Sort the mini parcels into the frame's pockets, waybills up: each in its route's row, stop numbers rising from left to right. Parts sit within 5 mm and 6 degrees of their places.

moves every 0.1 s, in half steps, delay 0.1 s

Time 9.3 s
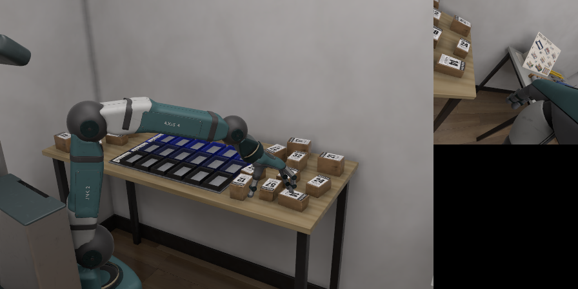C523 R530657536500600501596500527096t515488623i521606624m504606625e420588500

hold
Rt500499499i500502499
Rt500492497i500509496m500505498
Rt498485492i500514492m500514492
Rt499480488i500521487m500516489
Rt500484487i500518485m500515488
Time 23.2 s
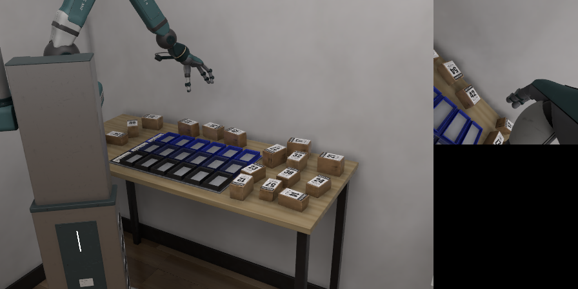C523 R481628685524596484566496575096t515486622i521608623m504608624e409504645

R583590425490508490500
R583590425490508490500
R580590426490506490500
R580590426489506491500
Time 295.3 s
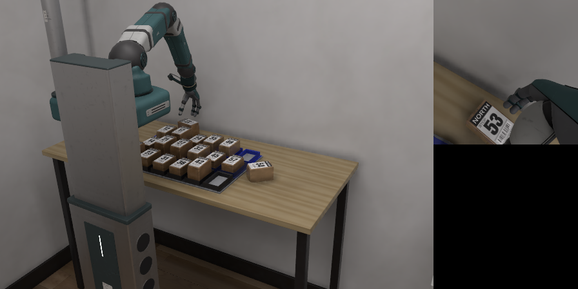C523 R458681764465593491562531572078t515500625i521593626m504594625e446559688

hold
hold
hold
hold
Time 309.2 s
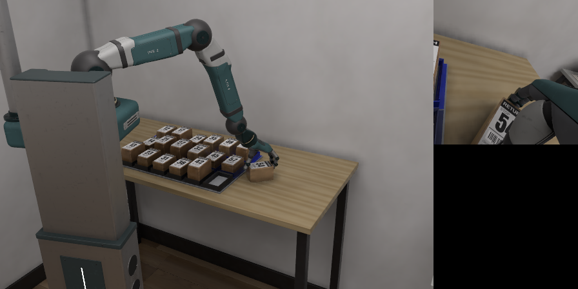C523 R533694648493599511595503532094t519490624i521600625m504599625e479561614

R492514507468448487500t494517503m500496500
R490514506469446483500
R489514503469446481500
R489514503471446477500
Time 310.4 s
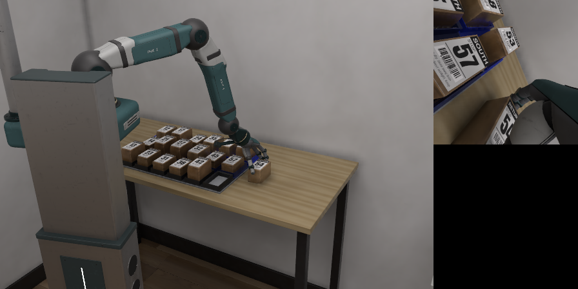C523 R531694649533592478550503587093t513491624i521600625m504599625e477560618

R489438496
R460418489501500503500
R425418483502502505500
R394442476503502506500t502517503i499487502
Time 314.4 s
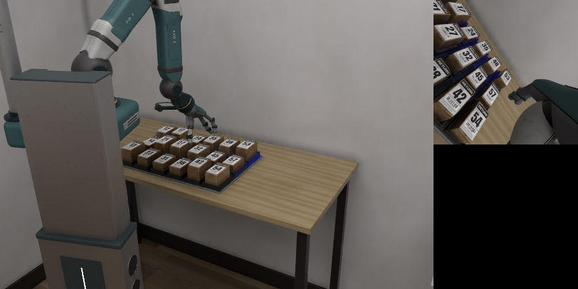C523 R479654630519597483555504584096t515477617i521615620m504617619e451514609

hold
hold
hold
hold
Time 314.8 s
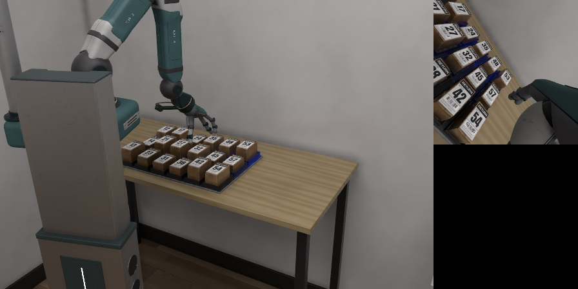C523 R479654630519597483555504584096t515477617i521615620m504617619e451514609

hold
hold
hold
hold
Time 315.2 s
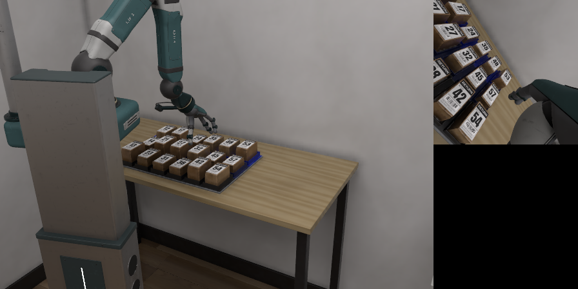C523 R479655630519597483555504584096t515477617i521615620m504617619e451514609

hold
hold
hold
hold
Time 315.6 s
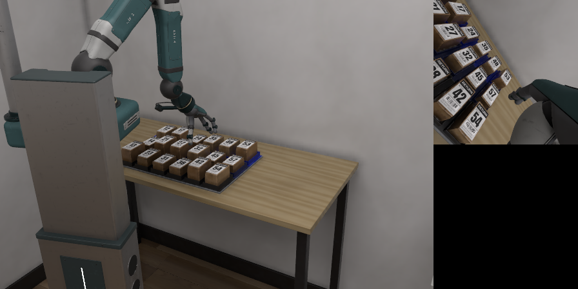C523 R479655630519597483555504584096t515477617i521615620m504617619e451514609

done
